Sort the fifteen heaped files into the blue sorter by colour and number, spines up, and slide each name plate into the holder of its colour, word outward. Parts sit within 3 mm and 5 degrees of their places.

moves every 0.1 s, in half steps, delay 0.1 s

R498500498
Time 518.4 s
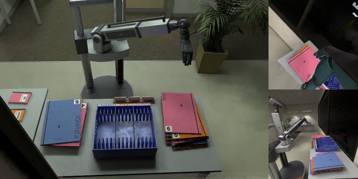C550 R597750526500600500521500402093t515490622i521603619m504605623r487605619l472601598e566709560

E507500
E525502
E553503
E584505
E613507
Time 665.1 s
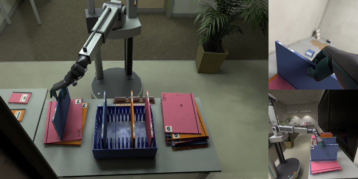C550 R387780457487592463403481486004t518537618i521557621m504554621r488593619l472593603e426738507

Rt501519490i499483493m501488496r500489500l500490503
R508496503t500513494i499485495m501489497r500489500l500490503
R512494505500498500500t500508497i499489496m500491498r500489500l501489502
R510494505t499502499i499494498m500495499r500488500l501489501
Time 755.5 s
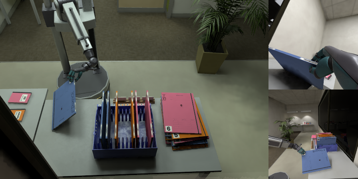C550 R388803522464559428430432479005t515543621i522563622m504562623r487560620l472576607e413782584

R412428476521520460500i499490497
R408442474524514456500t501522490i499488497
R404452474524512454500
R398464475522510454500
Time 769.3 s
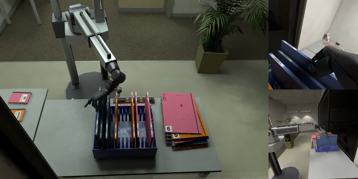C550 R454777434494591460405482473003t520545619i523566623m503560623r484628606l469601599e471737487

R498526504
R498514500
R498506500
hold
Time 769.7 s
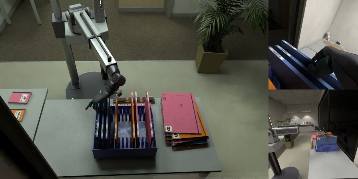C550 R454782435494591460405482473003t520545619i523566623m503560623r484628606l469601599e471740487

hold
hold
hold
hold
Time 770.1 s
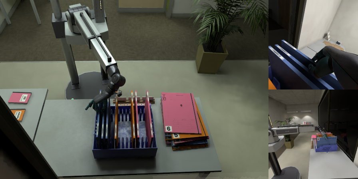C550 R454782435494591460405482474003t520545619i523566623m503560623r484628606l469601599e470740487

R500498500
hold
hold
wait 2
R498496502
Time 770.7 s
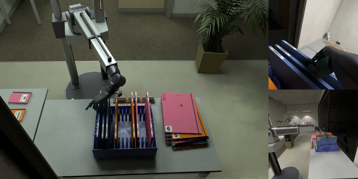C550 R454782435494591460405482474003t520545619i523566623m503560623r484628606l469601599e471740487

hold
hold
R498498500
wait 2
Rt498499502i500505501m500509500r499510491l497510493
Rt497501501i500507500m500508499
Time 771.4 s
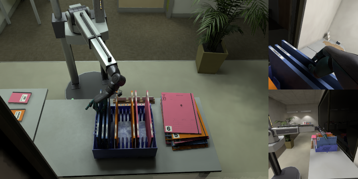C550 R454782435494591460405482474004t520545619i522567623m503561623r484630604l468602598e471740488

Rt497503499i500507500m500508499r499508491l497510493
Rt498506496i501507500m500505500r499506493l497508492
R498502500t500500499i500499500m500501501l497507493
Rt501499500i500496500m500498501
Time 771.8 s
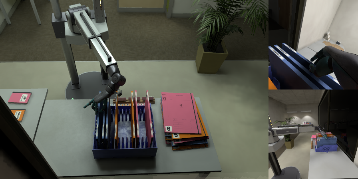C550 R454782435494591460405482474009t517549618i523575624m503570623r483641594l464615588e471740488

Rt502498501l499504495
Rt502501499l499504495
Rt501500499
Rt499495500i499502500
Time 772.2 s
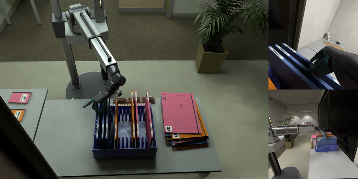C550 R454782435494591460405482474007t519547618i523571624m503567623r482642593l462620582e471740488

Rt498490501i499504500
Rt497488501
Ri500498500
Rt498495500i500496500
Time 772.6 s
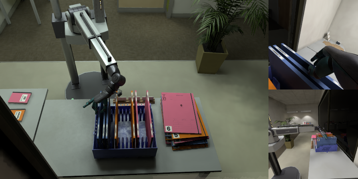C550 R454782435494591460405482474016t518540618i522574624m503567623r482642593l462621581e471740488

hold
R500496498t497481504i499490499m501497500r502486514l504493508
R498464498t497475505m501494500r505459527l510478519
R496430498t498481504i499492499r505457524l509476519
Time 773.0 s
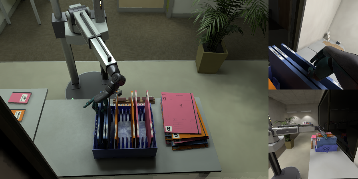C550 R454779435494591460405482474023t516526621i521564623m504564623r484628607l466613589e471738488

R498412500t499493501r503466513l506480513
R498418500t500500499i500499500r501481502
R500448500t500501500r500488500l501494503
Rt500502500r500489500l500494503
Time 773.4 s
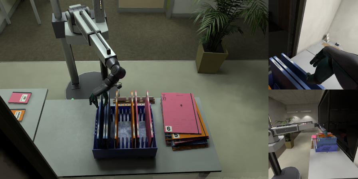C550 R454763435494591460405482473027t515519622i521561622m504561623r488591619l472593603e471724488

Rt500506500r500489500l500493503
R498500498t500508500r500489500l500492503
Rt500509500r500489500l501491503
Rt500510500r500489500l501490502
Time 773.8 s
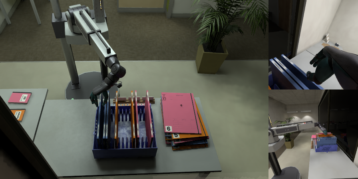C550 R454763435494591460405482474020t515526622i521561622m504561623r488577619l472584606e471724488

Rt500503499i500497499m500499499r500488500l500489502
Rt501514495i500491498m500495498r500488500l500489501
Rt500501500i500501500m500501500r500499500l500501500 B500502500
Rt500501501m500501501r500501500l500501500 B500506500
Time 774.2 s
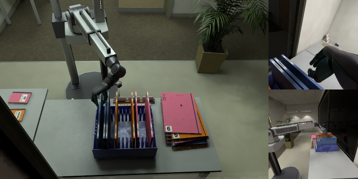C550 R454763435494591460405482474005t516537620i521556621m504558622r487565619l472572608e471724488

Rt500495502i500504501m500502501r500498500l500499500 B499512500
Rt501507497i500495499m500497499r500494500l500492500 B498518500
Rt500501500i500501500m500501500r500495500l500489500 B498524500
Rm500501500 B497531500
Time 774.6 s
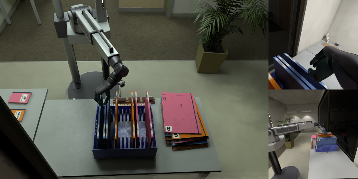C550 R461763437494591460405482474006t516537620i521557622m504559622r487562620l472568608e478724490

Rt499497502i500504501 B496537500
B496542501
B496547501
B495551500
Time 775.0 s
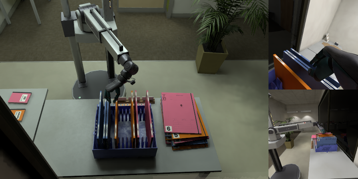C550 R478763443494591460405482473012t515534622i521561622m504561623r488562620l472564608e494724495

B494554500
B494558501
B494561501
B494563500
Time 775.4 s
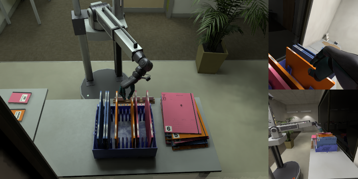C550 R501763451494591460405482473012t515534622i521561622m504561623r488562620l472564608e517724503

B494565500
B494565500
B494566501
B494564501
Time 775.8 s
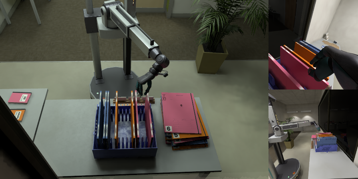C550 R527763459494591460405482473012t515534622i521561622m504561623r488562620l472564608e544724512

B493563500
B494561500
B494559501
B495555501
